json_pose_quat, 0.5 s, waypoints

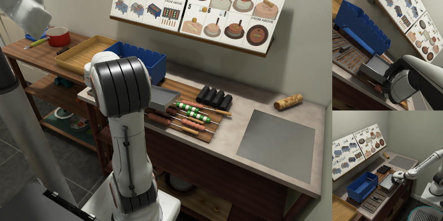R 465 249 992, 18 -20 -96, 98 -7 20, 27, tips 21 42 176, 33 90 178, 9 91 178, -15 61 80, -31 59 72. Base. Camera -224 -236 1678, 67 33 -66, 47 -88 3
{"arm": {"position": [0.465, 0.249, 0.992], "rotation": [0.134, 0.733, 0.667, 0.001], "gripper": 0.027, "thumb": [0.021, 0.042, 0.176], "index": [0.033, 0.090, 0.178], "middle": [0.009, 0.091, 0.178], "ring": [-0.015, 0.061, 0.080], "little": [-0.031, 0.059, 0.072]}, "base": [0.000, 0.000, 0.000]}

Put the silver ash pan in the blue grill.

{"arm": {"position": [0.461, 0.443, 0.960], "rotation": [0.106, 0.741, 0.658, 0.082], "gripper": 0.012, "thumb": [0.025, 0.073, 0.165], "index": [0.031, 0.073, 0.172], "middle": [0.008, 0.076, 0.171], "little": [-0.030, 0.059, 0.072]}}
